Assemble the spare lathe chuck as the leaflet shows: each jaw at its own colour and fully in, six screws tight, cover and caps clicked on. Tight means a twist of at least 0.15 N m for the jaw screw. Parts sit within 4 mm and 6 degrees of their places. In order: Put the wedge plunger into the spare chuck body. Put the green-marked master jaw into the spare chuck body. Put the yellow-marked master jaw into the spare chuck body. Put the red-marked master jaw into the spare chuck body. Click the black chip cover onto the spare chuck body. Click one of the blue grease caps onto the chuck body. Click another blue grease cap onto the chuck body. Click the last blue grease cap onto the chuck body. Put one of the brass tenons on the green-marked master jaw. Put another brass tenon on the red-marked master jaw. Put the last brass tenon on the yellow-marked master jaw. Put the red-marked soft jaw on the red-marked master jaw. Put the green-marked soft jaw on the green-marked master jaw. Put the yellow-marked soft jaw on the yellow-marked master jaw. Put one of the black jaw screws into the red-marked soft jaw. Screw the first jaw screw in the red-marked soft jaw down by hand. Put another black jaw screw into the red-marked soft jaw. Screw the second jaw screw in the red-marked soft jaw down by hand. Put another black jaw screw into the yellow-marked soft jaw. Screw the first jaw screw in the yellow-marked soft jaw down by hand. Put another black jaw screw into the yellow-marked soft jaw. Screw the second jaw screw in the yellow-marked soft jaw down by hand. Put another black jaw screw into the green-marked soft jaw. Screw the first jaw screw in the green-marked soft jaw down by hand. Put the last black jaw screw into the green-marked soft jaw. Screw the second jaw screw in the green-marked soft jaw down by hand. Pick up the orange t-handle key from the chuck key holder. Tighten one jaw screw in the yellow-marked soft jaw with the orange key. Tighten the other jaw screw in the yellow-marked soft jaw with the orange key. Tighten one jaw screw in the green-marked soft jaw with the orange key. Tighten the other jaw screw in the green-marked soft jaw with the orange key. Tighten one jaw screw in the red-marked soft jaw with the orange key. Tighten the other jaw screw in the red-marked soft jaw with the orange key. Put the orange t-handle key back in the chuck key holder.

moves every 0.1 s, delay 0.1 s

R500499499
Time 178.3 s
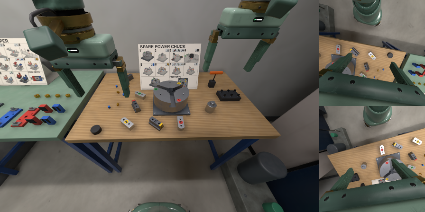C546 R549537322500600500400500502110e604499278 L464545304500600501400500502110e396499280

R500496499 L500496499e500493496
R500488498e499488496 L500488498e502480490
R500480497501500500500e497479493 L500480497501500500500e503470486
R500476498e496475493 L500476497e504468486
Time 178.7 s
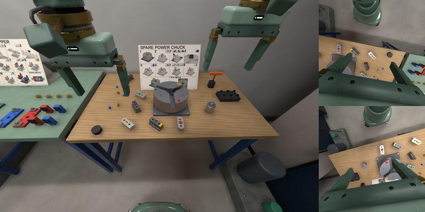C546 R549537322500600500400500502110e603500278 L464545305500600501400500502110e397498279

R500478499e495476495 L500477499e504471489
R500483501e496479496 L500483501e504475493
R500491502499500500500e498487499 L500491502499500500500e503483496
R500498501e499496500 L500498501e502493499
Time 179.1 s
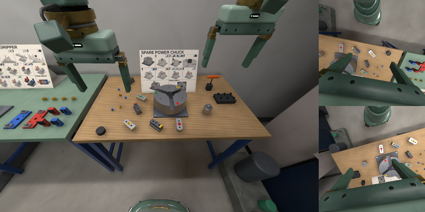C546 R549537326500600501400500502110e602498279 L464545309500600501400500502110e398494278

hold
R500500500
hold
hold
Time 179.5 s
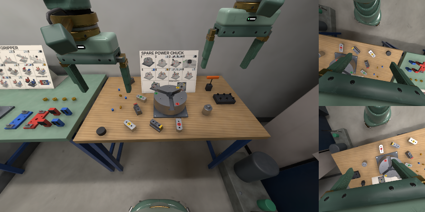C546 R549538327500600500400500502110e601498279 L464546309500600500400500502110e399493278

hold
B502500499
B505501498
B507502497
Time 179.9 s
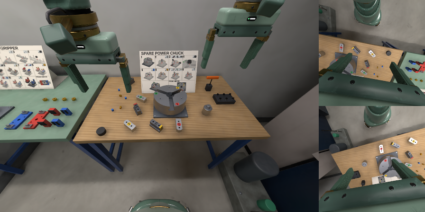C546 R549538327500600500400500502110e601498279 L464546309500600500400500502110e399493278

B509502496
B511502495
B513502494
B515502493
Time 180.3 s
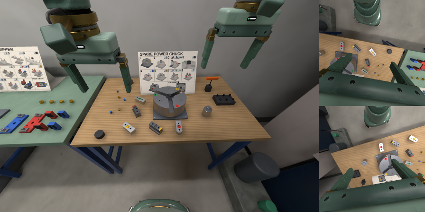C546 R549538327500600500400500502110e601498279 L464546309500600500400500502110e399493277

B517503493
B519504492
B520504491
B522504491
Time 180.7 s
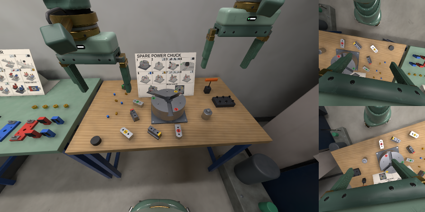C546 R549538327500600500400500502110e601498279 L464546309500600500400500502110e399493276

B523504490
B524504489
B525504489
B526504489
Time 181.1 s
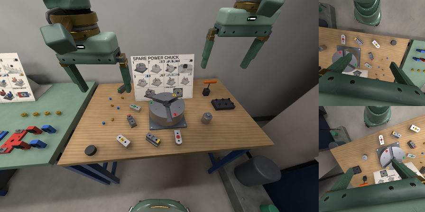C546 R549538327500600500400500502110e601498278 L464546309500600500400500502110e399493276

B527505488
B527505488
B528505488
B528505488
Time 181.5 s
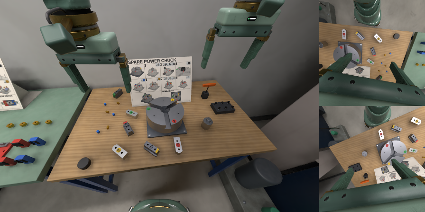C546 R549538327500600500400500502110e601498278 L464546309500600500400500502110e399493276

B528505487
B527505488
B527504489
B526504489
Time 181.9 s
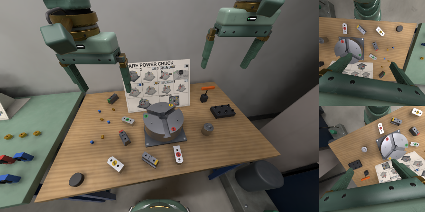C546 R549538327500600500400500502110e601498278 L464546309500600500400500502110e399493276

B525505489
B524505489
B523504490
B522503490
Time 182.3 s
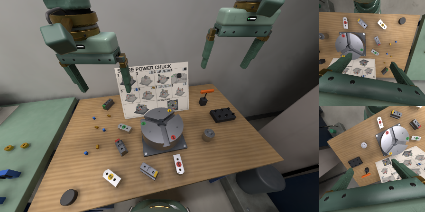C546 R549538327500600500400500502110e601498278 L464546309500600500400500502110e399493276

B520503491
B519504492
B517503492
B515503493
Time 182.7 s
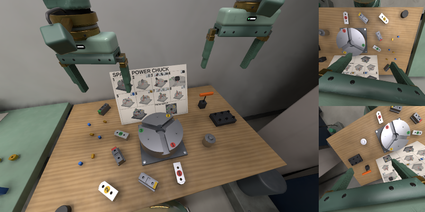C546 R549538327500600500400500502110e601498279 L464546309500600500400500502110e399493276

B513502495
B511502495
B509502496
B507501497
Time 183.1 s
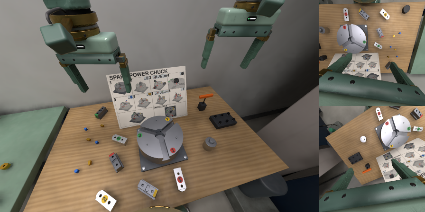C546 R549538327500600500400500502110e601498279 L464546309500600500400500502110e399493277

B504501498
B502501499
hold
hold
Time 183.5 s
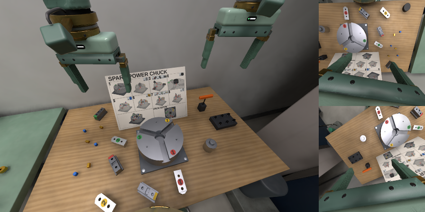C546 R549538327500600500400500502110e601498279 L464546309500600500400500502110e399493278

hold
R501502499500501500460 L498501499
R503512495500507500460 L489506497500503500500
R505524490500514500460 L478513496500506500500
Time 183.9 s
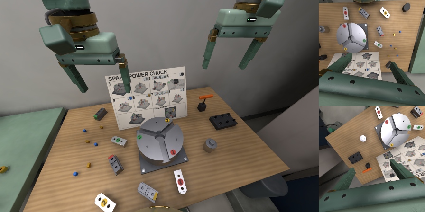C546 R549539326500600500400500504086e601498279 L463546309500600500400500502110e398493278

R507536485500520500469 L468520494500508500500
R508542483500525500500 L461524493500509500500
R509545482500527500500 L458525492500510500500
R510545482500526500500 L459525492500510500500
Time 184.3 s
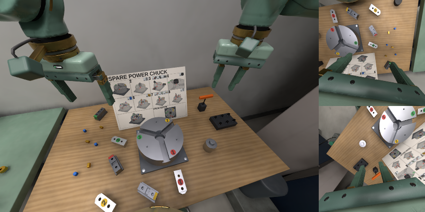C546 R552555320500600500407500536040e609507279 L449555307500600500401500515110e386502274

R510545482500526500500 L459525492500510501500
R510546481500527500500 L458526492500510501500
R510546481500527500500 L459527492499509500500
R509545482500526500500 L461528493499509500500
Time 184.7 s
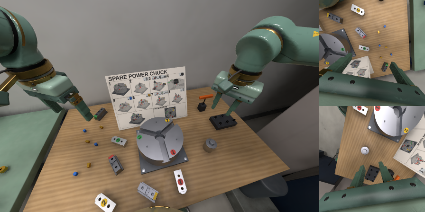C546 R557576313500600500428500569040e618519276 L431567303501600500404501529110e372516263

R509546483500525500500 L467534494500508501500
R509546484500524501500 L475538496500506501500
R508547486500520501500 L485535497
R505545490500514500500 L493527498501501501500
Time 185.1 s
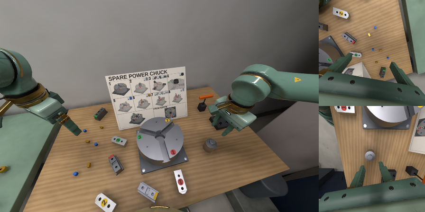C546 R560596306500600500458500591040e624530273 L418582301501600499408501539110e365530253

R503540494500508500500 L498515499
R501529497500503500500 L500504500
R501515499 L500500500500500500500
hold
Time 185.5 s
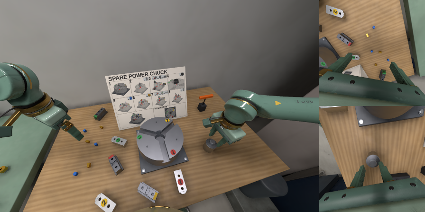C546 R561612304500600500468500595040e624539272 L417588301500600500408500540110e364533251

R500500499
hold
R500500500
R500506502
R501512503
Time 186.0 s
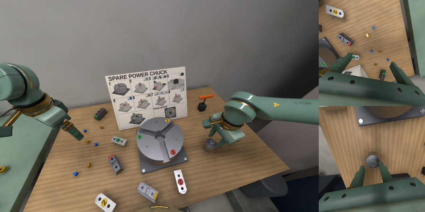C546 R562612304500600500467500595040e624540272 L417588301500600500408500540110e364533251

R501515502
R500513500
R500507500
R500502500
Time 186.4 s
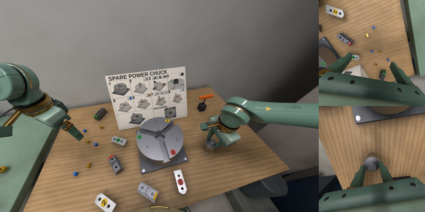C546 R562618305500600500468500595040e623542273 L417588301500600500408500540110e364533251

hold
R500500499500500500472
hold
hold
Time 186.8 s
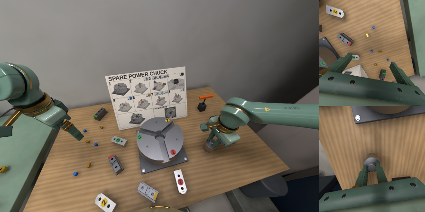C546 R562619305500600500467500595023e623543273 L417588301500600500408500540110e364533251

hold
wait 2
R499484500
R497468500
R489455502
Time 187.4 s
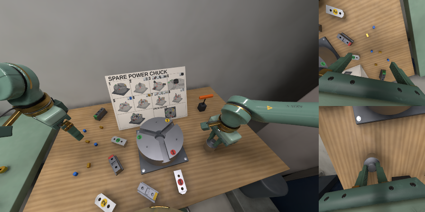C546 R561615304500600499468501595023e623542273 L417588301500600500408500540110e364533251

R481451501e493475509
R469453502e484477519
R459461503e473480528
R451473503501500501500e464485533
